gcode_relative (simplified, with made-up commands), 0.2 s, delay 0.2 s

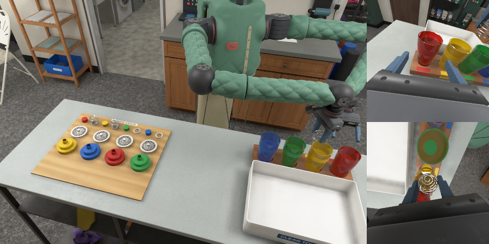R 796 141 224, -1 -1 -100, -100 1 1, 46. L 766 319 152, 85 -39 -34, -42 -91 0, 92. Base. Camera 1441 -554 987, -73 14 -67, 18 98 1

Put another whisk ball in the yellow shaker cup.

T1 G91 G1 X3.0 Y5.3 Z-11.8 A0.0 B0.0 C0.0 S41.7
T2 G91 G1 X0.0 Y-0.4 Z0.1
